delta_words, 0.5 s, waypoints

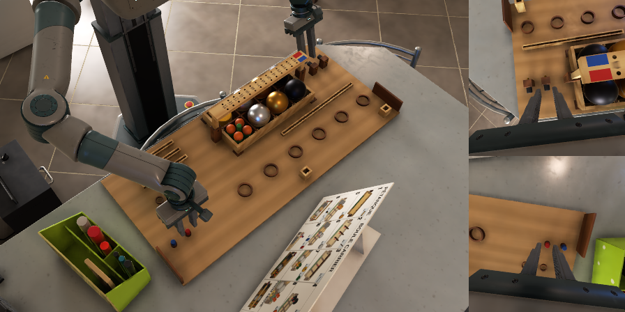R -132 1217 524, 0 100 0, -76 0 -65, 30. L 251 1218 1155, 21 95 -24, -76 0 -65, 30. Base. Camera 2181, 0 85 53, 100 0 0

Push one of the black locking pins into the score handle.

R right 0 tipaway 0 L right 4 down 21 near 6 tipaway 0 B500500500
